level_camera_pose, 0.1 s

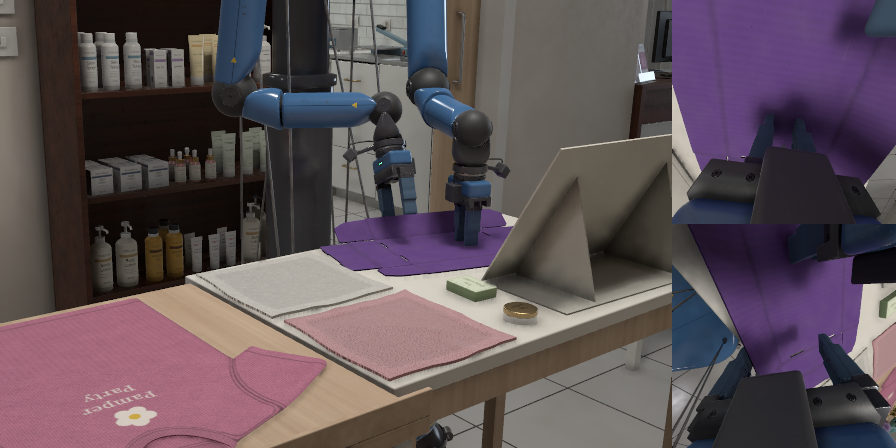R 139 436 1715, 14 91 -39, 34 -42 -84, 94. L 276 475 1684, 0 100 -1, -37 1 93, 28. Base. Camera 1272, 0 26 97, 100 -2 0
R535609679514591461534458416094 L569619671500600499463501593028 B500500500

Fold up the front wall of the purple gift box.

R535608678515591461533458416094 L569620672500600500464500593030
